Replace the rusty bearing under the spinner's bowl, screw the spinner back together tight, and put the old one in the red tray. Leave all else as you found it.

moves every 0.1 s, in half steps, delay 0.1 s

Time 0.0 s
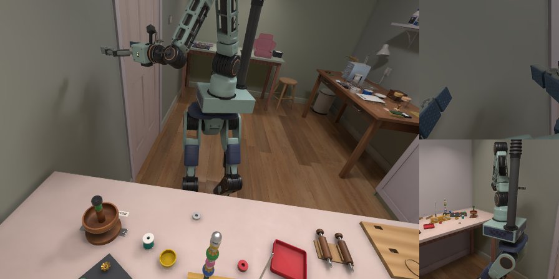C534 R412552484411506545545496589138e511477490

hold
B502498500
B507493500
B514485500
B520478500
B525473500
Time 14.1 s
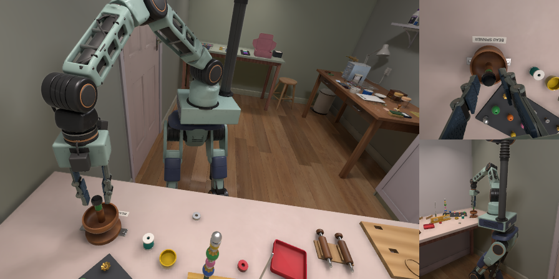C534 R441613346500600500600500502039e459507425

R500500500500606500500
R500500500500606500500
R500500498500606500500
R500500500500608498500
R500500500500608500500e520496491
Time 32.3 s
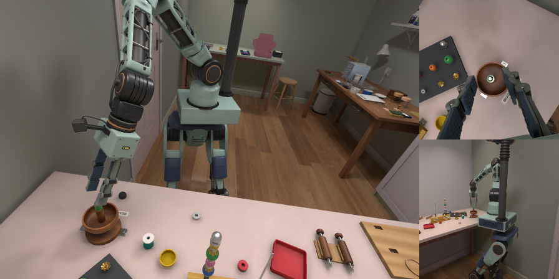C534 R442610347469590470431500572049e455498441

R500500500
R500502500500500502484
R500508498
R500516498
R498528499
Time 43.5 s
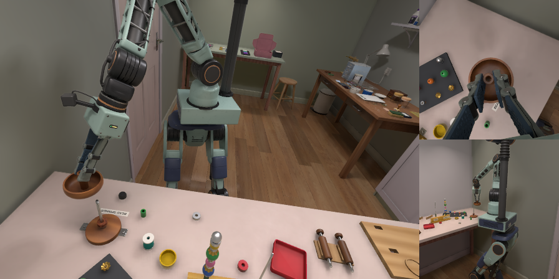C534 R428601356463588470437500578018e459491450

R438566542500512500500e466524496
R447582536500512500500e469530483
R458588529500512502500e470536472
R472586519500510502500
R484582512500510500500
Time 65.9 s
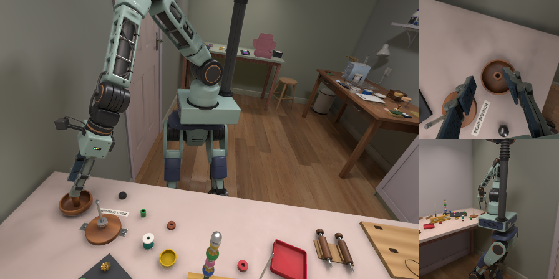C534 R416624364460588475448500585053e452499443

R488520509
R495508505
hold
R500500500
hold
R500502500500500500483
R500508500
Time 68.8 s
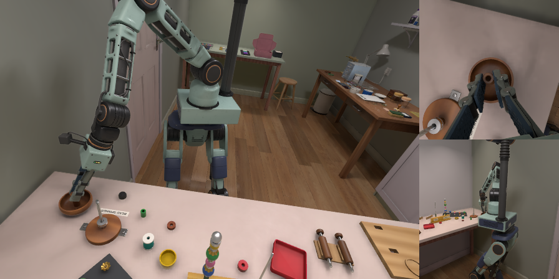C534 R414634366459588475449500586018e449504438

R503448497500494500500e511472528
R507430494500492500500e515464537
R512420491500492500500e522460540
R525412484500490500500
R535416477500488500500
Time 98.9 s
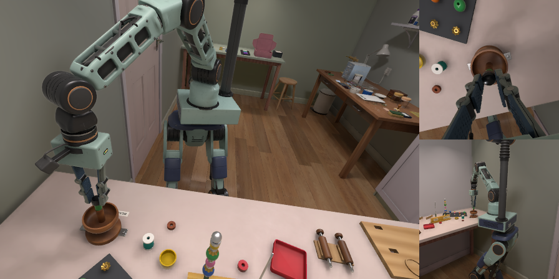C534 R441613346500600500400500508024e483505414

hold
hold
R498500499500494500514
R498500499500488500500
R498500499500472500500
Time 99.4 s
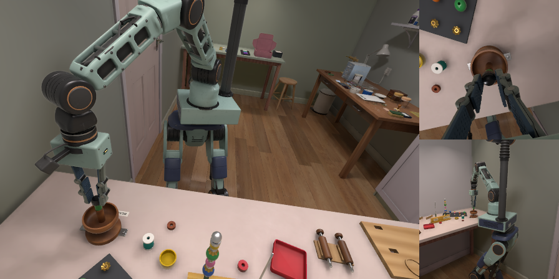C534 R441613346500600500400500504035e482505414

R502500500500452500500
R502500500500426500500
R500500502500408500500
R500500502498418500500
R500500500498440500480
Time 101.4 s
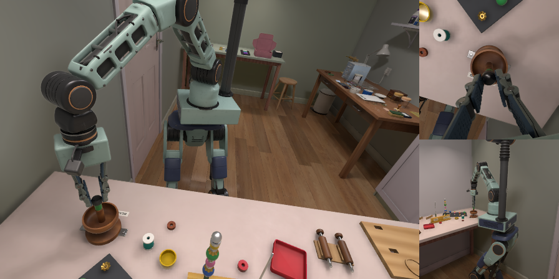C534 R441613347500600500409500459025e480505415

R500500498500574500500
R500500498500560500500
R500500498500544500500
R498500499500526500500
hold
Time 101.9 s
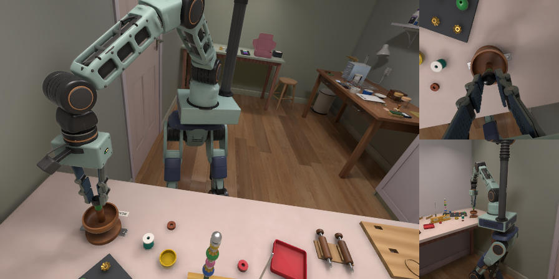C534 R441613347500600500400500507025e483505413

hold
R498500499500496500514
R498500499500490500500
R500500498500472500500
R500500498498452500500
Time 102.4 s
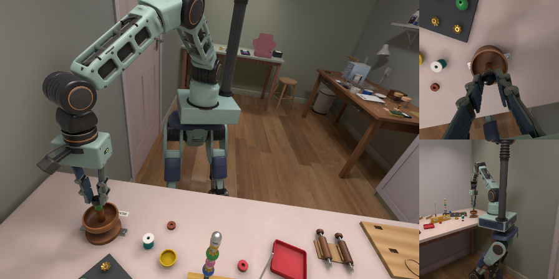C534 R441613347500600500400500497025e482505414

R500500500498426500500
R500500502500408500500
R500500502502418500500
R500500500500438500479
R500500500500466500500
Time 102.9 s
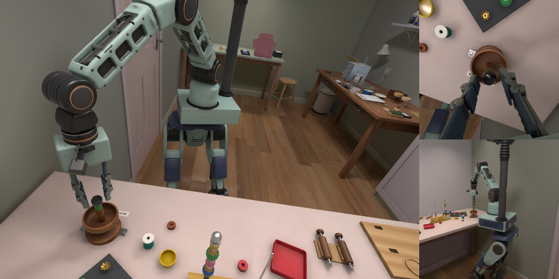C534 R441613346500600500425500434038e478504416

R500500500500484500500
R500500500500494500500
hold
hold
R500502500500516500500
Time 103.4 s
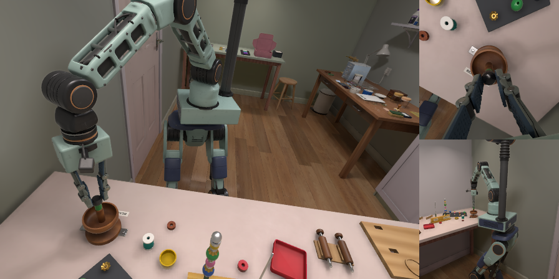C534 R441613346500600500430500428025e477504416

R500502500500536500490
R500502500500554500500e507502496
R500502500500568500500
R500502500500576500500
R500502500500576500500
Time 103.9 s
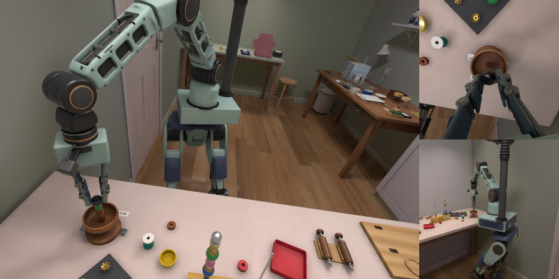C534 R441613346500600500404500474025e481505415

R500502500500560500500
R500500500500542500500
R500500500500522500500
hold
hold
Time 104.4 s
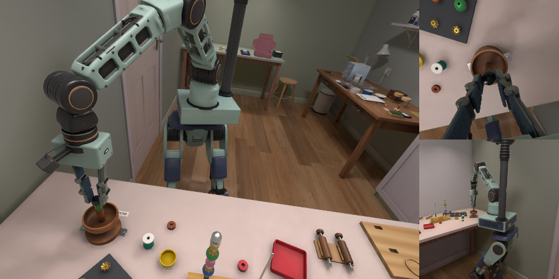C534 R441613347500600500400500507025e483505414

R500500500500496500514
R500500500500490500500
R500500500500472500500
R500500500500452500500
R498500500500426500500
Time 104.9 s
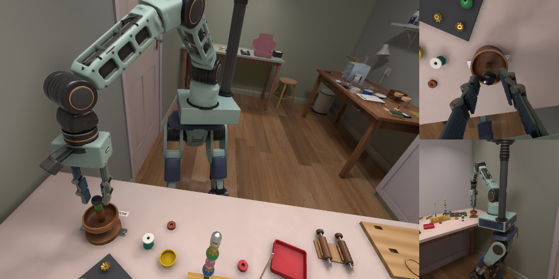C534 R441613347500600500401500486039e482505414

R500500500500408500500
R500500500500420500500e474498513
R500500500500440500479
R500500498500464500500
R500500500500482500500
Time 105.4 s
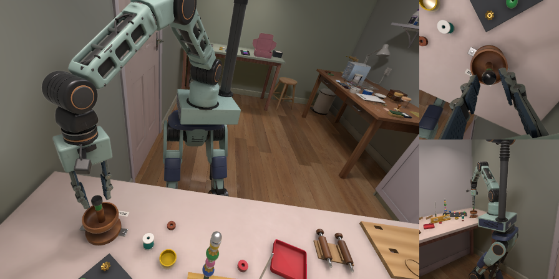C534 R441613346500600500428500430034e477504417

hold
hold
hold
R500500500500516500500
R500500500500536500490
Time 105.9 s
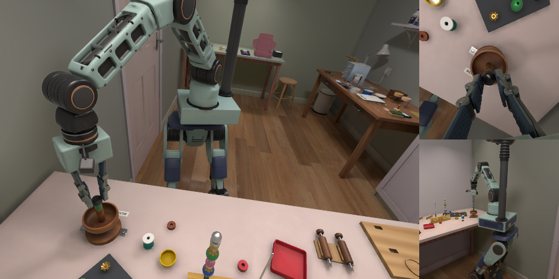C534 R441613346500600500427500432025e477504417

R500500500500554500500
R500500500500568500500
R500500500500576500500
R500500500500572500500
R500500500500558500500
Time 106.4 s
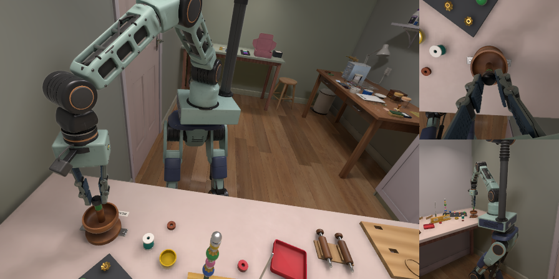C534 R441613346500600500401500487025e482505414

R498500500500544500500
R498500500500522500500
R500500500500506500500
hold
hold
R498500500500496498514
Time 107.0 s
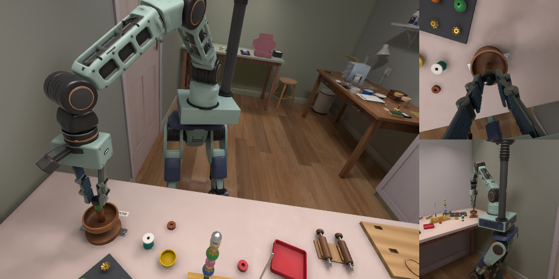C534 R441613346500600500400500507025e484505413

R498500500500490498500
R500500500500472500500
R502500500500452500500e483496508
R502500500500426500500
R498500500500410500500
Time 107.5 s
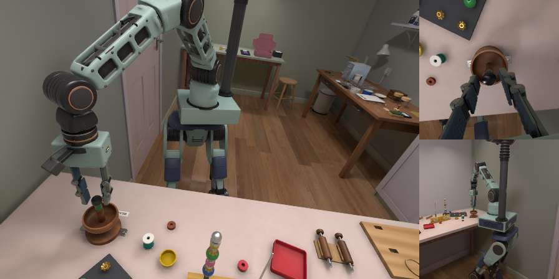C534 R441613346500600500402500479039e480505415

R500500500500418500500
R500498500500440500480
R500500500500464500500
R500500500500484500500
hold
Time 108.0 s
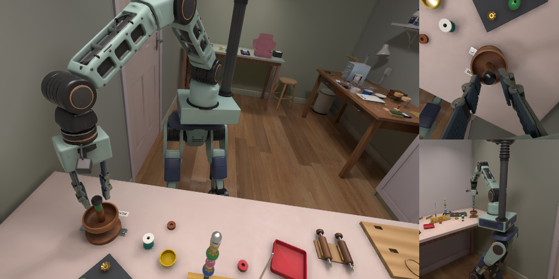C534 R441613346500600500429500429026e477505416

hold
R500500500500500500500
hold
R500500500500500500490
hold
hold
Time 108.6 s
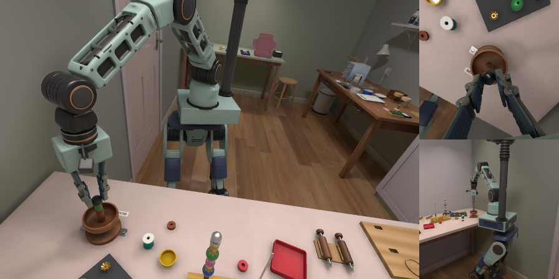C534 R441613346500600500430500428025e477505416

hold
hold
R500500500500516500500
R500500500500534500500
R500500500500554500500
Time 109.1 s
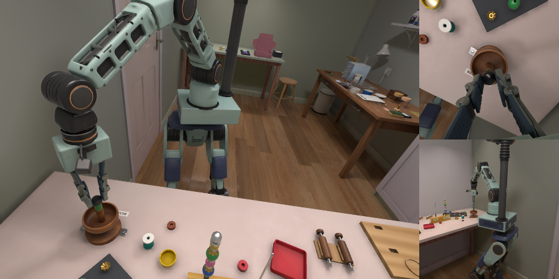C534 R441613346500600500422500438025e478505416

R500500500500570500500
R500500500500576500500e513500495
R500500500500572500500
R500500500500560500500
R500500500500544500500
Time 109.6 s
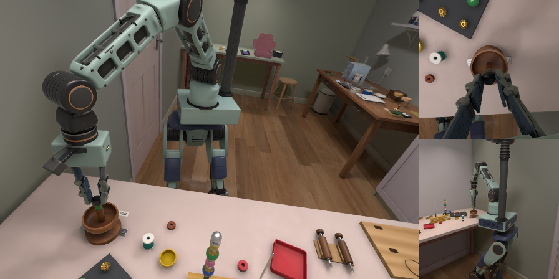C534 R441613347500600500400500497025e482505414

R500500500500522500500
hold
hold
R500500500500496500514
R500500500500490500500
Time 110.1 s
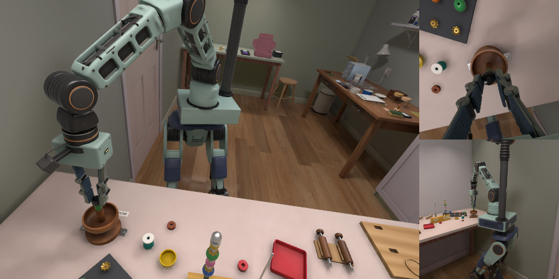C534 R441613347500600500400500506027e483505414

R500500500500472500500
R500500500500452500500
R500500500500426500500
R500500500500410500500
R498500500500418500500
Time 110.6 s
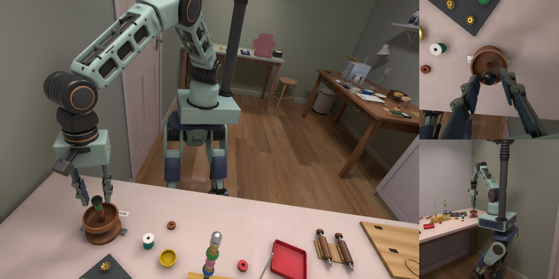C534 R441613346500600500411500454039e480504415

R500500500500438500480
R500500500500464500500
R500500500500484500500
hold
R502500500500498500500
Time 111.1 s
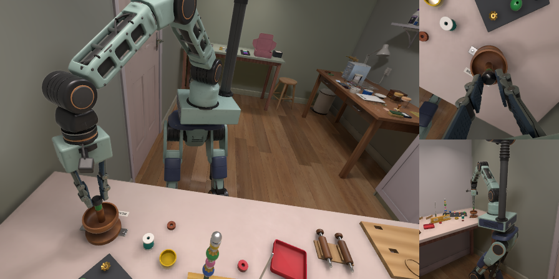C534 R441613347500600500430500429026e477504417

hold
hold
R500500500502500500490
hold
R500500500500510500500
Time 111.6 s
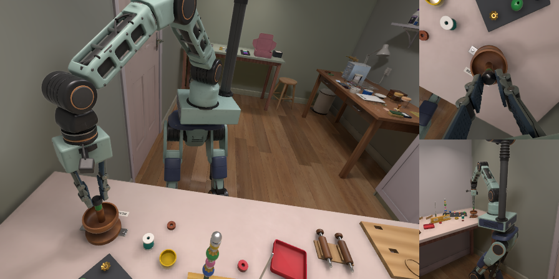C534 R441613346500600500431500428025e478504416

R500500500500526498500
R500500500500544500500
R500500500500562500500e509502496
R500500500500572500500
R500500500500576500500
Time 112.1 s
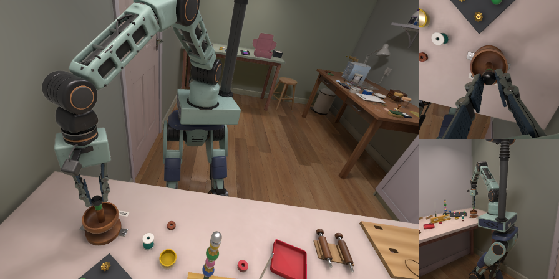C534 R441613347500600500406500466025e480505415

R500500500500568500500
R500500498500552500500
R500500498500532500500
R500500498500514500500
hold
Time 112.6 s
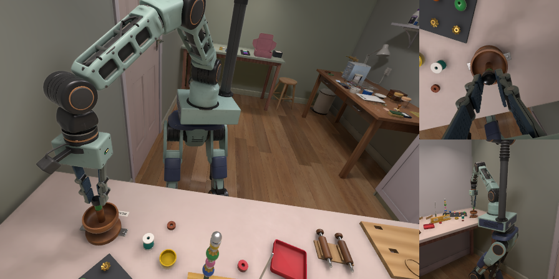C534 R441613347500600500400500508025e483505413

hold
R500500498500494498514
R500500498500488498500
R500500500500472500500
R500500502500452500500
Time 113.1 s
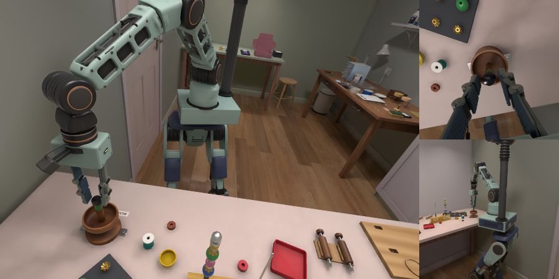C534 R441613346500600500400500497039e483505414

R500500502500426500500
R500500500500408500500
R500500500500418500500
R500500500500440500479e480496511
R500500500500464500500
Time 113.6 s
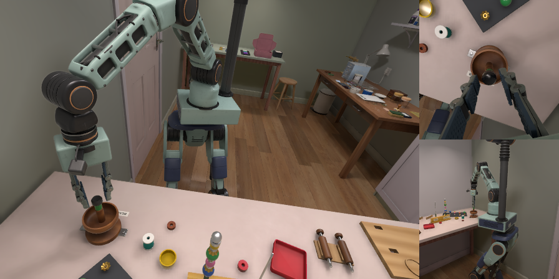C534 R441613346500600500425500434039e478505416

R498500500500484500500
R500500500500494500500
hold
hold
R500500502500516500491
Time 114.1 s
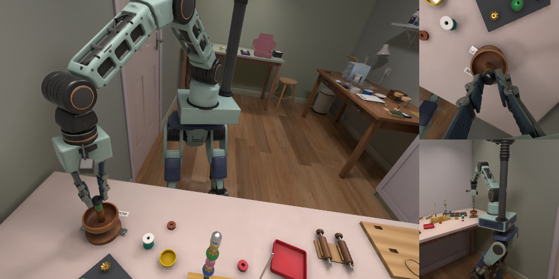C534 R441613346500600500430500428025e477504417

R500500502500536500500
R500500500500556500500
R500500500500568500500
R500500500500574500500
R500500500500574500500
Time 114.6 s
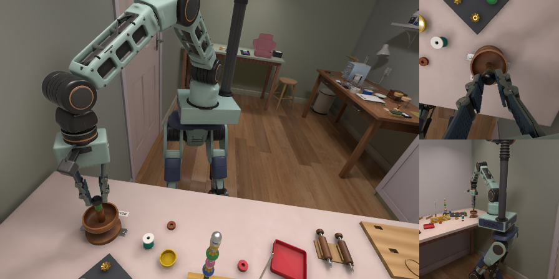C534 R441613347500600500404500474024e481505415

R500500500500560500500
R500500500500544500500
R500500500500522500500
hold
hold
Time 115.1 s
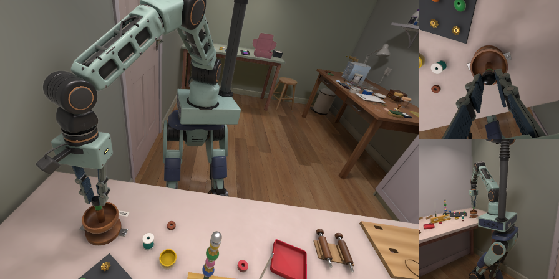C534 R441613347500600500400500507024e484505413

R500500500500496500514
R500500500500490500500
R500500500500472500500
R500500500500452500500
R500500500500426500500e474496513
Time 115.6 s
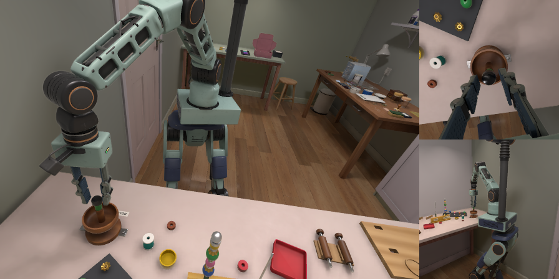C534 R441613347500600500401500486039e482505414

R500500500500408500500
R498500500500420500500
R500500500500442500480
R502500500500464498500
R500500500500482500500
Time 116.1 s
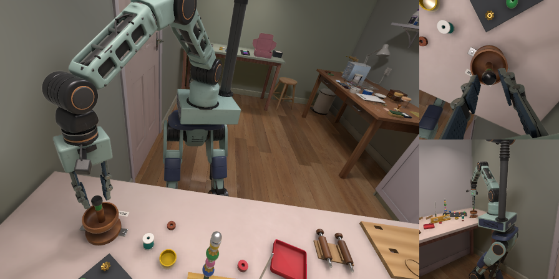C534 R441613347500600500429500430029e477504417

R500500500
hold
hold
R500500502500516498500
R500500502500536498490
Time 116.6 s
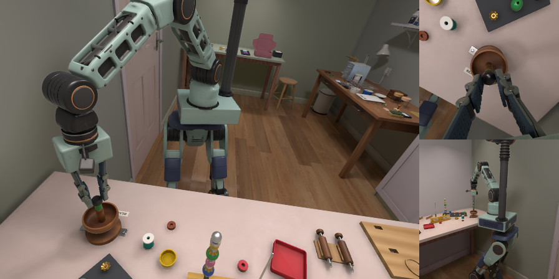C534 R441613346500600500427500432025e477504417

R500500502500554500500
R500500500500568500500
R500500500502574500500
R500500500502574500500
R500500500500560500500
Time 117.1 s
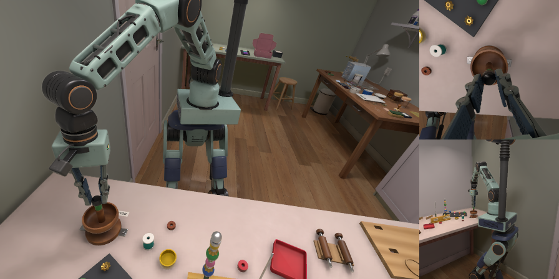C534 R441613347500600500401500487025e482505414

R500500500500544500500
R500500500500526500500
R500500500500488500500
hold
R500500500500494500500
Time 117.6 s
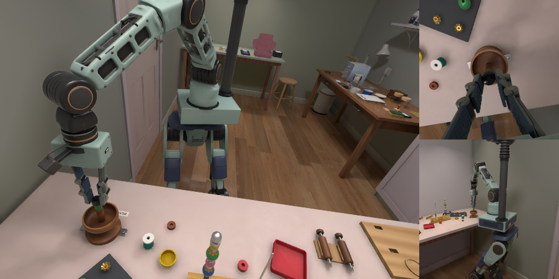C534 R441613346500600500400500497025e483505414

hold
hold
R500500500500524500500
R500500500500548500500
R500500500500550500500
R500500500500542500500
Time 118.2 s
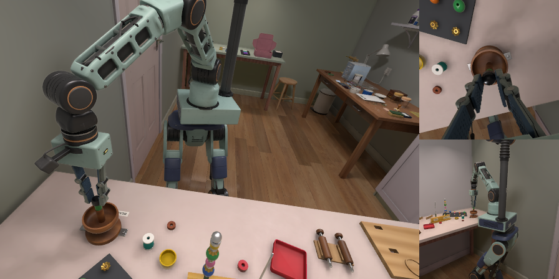C534 R441613346500600500402500519026e485506413

R500500500500526500500
hold
hold
R500500500500496500514
R500500500500490500500
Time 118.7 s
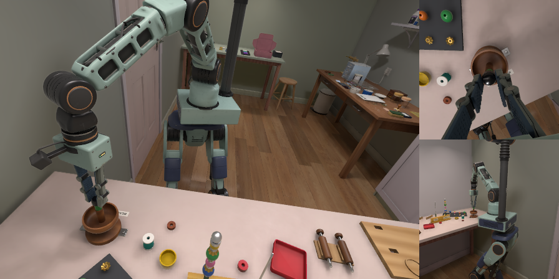C534 R441613346500600500406500533025e485506412

R500500500500476500500
R500500500500458500500
R500500500500434500500
R498500500500420500500
R500500500500426500500
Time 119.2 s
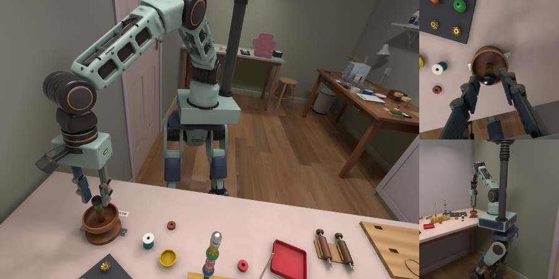C534 R441614346501600500400501492039e482505414

R500500500500448500479
R502500500500468500500
R500498500498484500500
hold
R500498500500502500500
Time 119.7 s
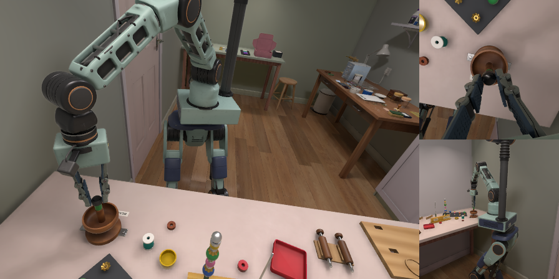C534 R441614346500600499410500457026e481505415

R500498500502516500500e498500500
R500498500500530500500
R500498502500524500490
hold
hold
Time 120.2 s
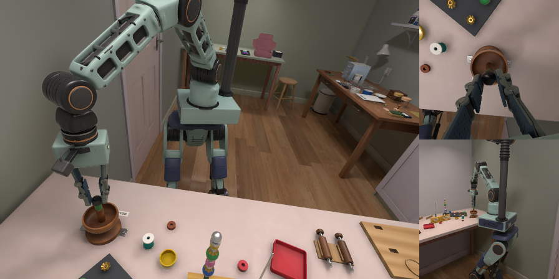C534 R441614347500600500404500471025e481505415

hold
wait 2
R500500500500502500519
hold
hold
R500500500
